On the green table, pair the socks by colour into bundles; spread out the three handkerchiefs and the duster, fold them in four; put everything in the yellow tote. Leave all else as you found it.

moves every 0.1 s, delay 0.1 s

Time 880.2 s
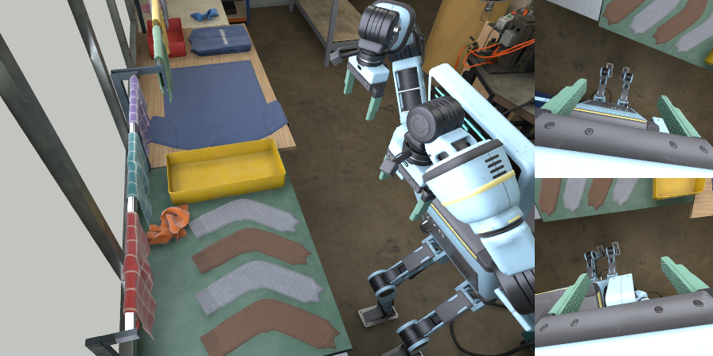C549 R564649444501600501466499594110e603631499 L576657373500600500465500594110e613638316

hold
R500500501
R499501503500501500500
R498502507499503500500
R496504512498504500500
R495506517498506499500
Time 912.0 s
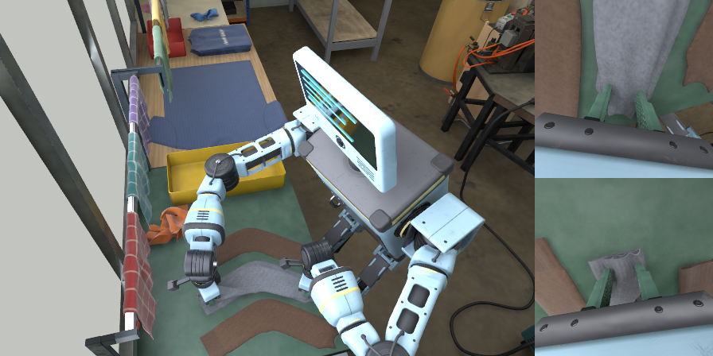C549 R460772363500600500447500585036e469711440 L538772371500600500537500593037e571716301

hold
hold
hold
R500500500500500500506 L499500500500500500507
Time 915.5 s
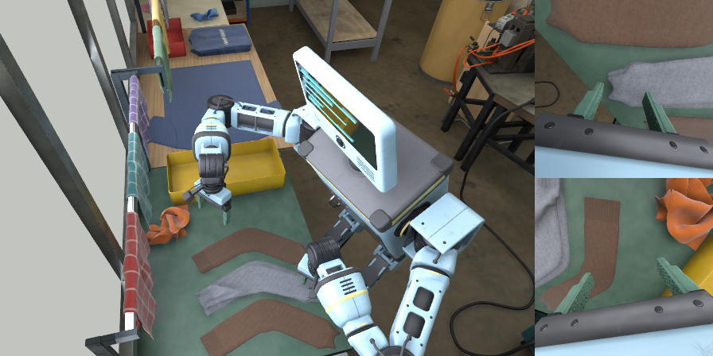C549 R462742421495600492419500559098e463699501 L541765369500600500416500554061e574717299

R504496527501496500500 L501506499500489500500
R503497519500497500500 L501504499500492500500
R502499510 L500502500500496500500
hold
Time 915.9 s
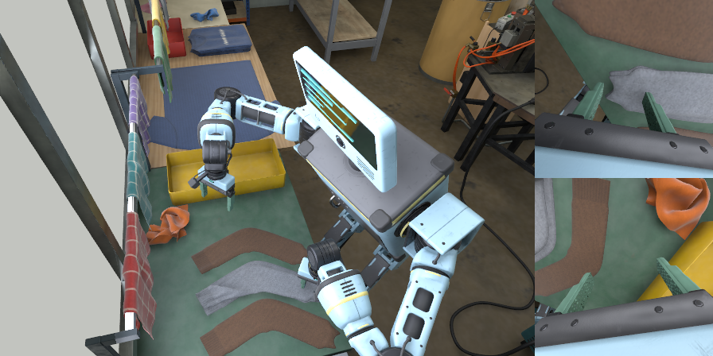C549 R464741433495600492415500553098e468699513 L542768369500600500407500537061e575719299

hold
hold
L500503500
L500507500
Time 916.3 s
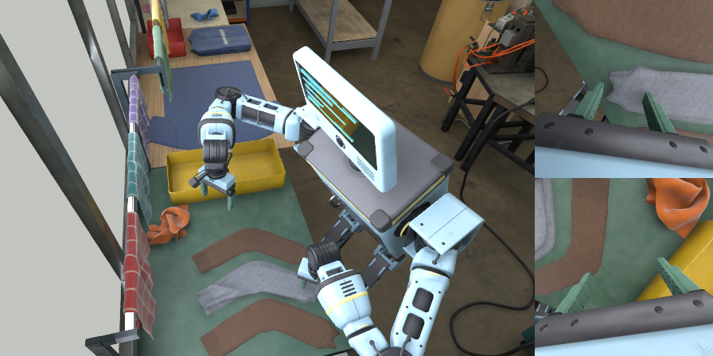C549 R464741433495600492415500553098e468699513 L542768369500600500407500537061e575720300

L500509500
L500509500
L500508500
L500506500
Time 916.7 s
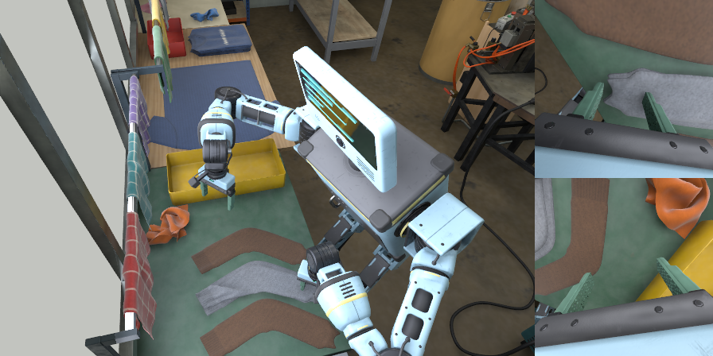C549 R464741433495600492415500553098e468699513 L542772369500600500407500537061e576721300

L500504500
hold
hold
hold
hold
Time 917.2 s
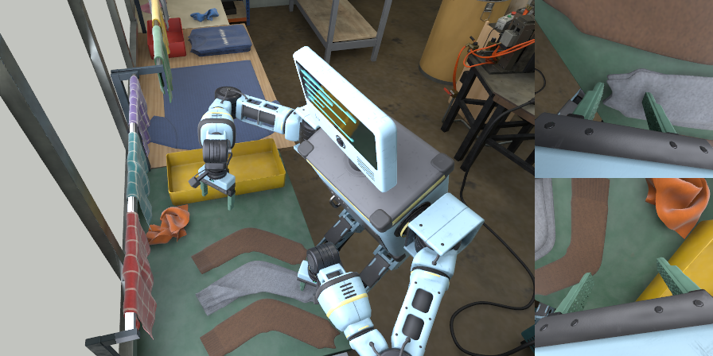C549 R464741433495600492415500553098e468699513 L542773369499600500407499537061e576722300

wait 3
L499503500500500499490
L497503501
L496503502500500499487
L496503502
L496503502499500499490
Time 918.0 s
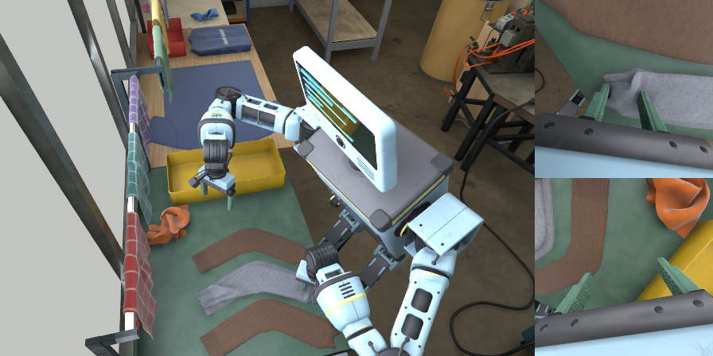C549 R464741433495600492415500553098e468699513 L540773370499600501407499537041e576722300

L495503502
L496503501500500499490
L495503501
L496503502500500499490
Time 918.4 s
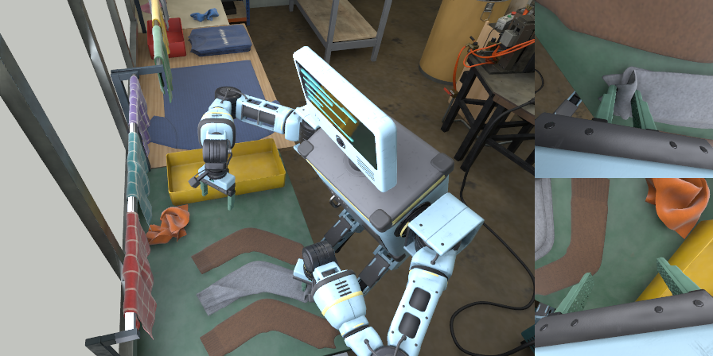C549 R464741433495600492415500553098e468699513 L538773371499600500407499537021e574722301

L495503502
L495503502499500499494
L495503502499499499494
L496503501
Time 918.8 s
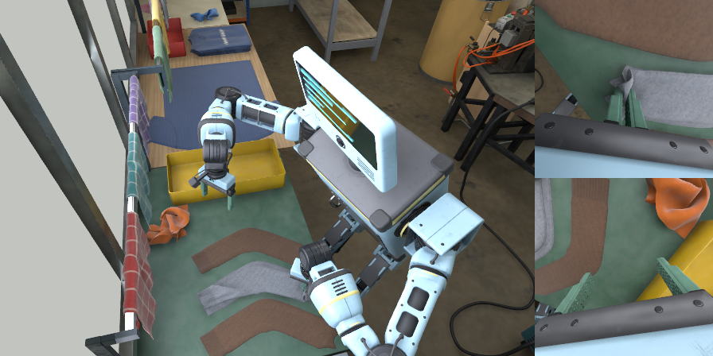C549 R464741433495600492415500553098e468699513 L536773372500600500407500537005e572722302

L498503501500500500500
L499503500
L500503500500500500490
hold
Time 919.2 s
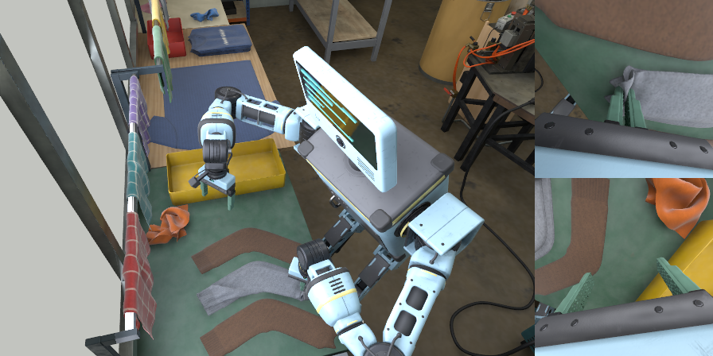C549 R464741433495600492415500553098e468699513 L535773372500600500407500537005e571722303

hold
L499495500
L498489501500499499500
L496482502500498499500
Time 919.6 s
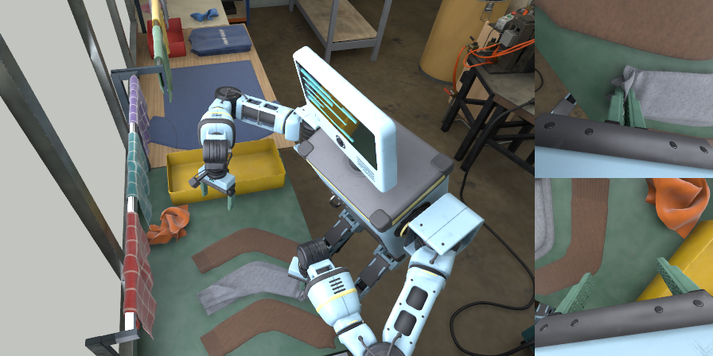C549 R464741433495600492415500553098e468699513 L535771372500600500407500537005e570722303

L493476502500497500500
L490473503500497500500
L487472504500496500500
L483473505500494500500e484472506
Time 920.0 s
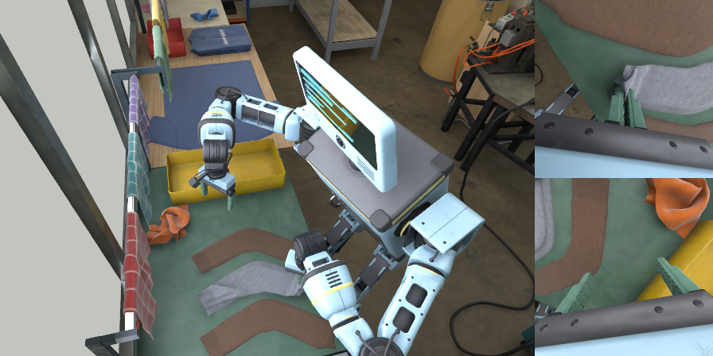C549 R464741433495600492415500553098e468699513 L532761373500600500406500533005e567717304

L479474506500492500500e484469506
L475476506500491500500e483477511
L473479507500490500500e483485513
L471482506500490500500
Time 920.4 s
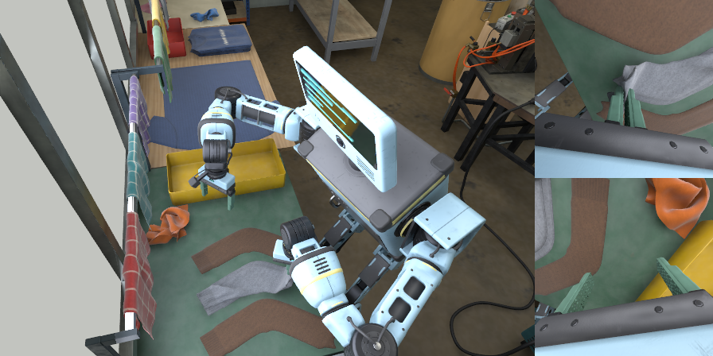C549 R464741433495600492415500553098e468698513 L522750375500600500402500521005e560706307

L470486504500490500500
L469490503500489500500
L468492502500487501500
L470494501500487501500
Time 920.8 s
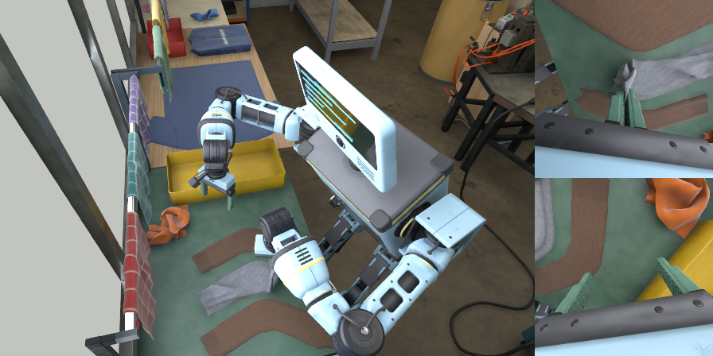C549 R464741433495600492415500553098e468699513 L509744377501600500400501505005e553702313

L473497500500488500500
L478499499500491500500
L484499499500494501500
L491499500500497501500
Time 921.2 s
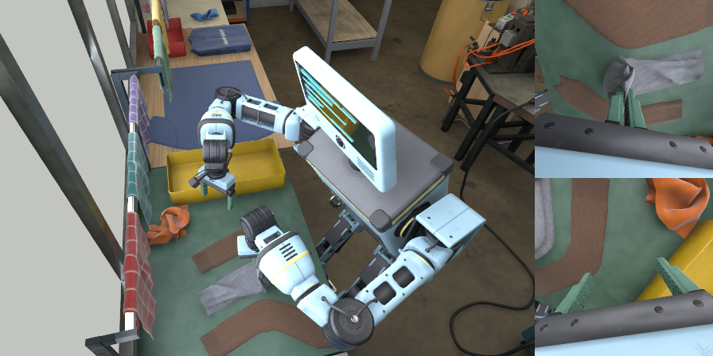C549 R464741433495600492415500553098e468699513 L499743377501600500400501490005e548700319

L497500500
L500500500500499500500
hold
L500500500
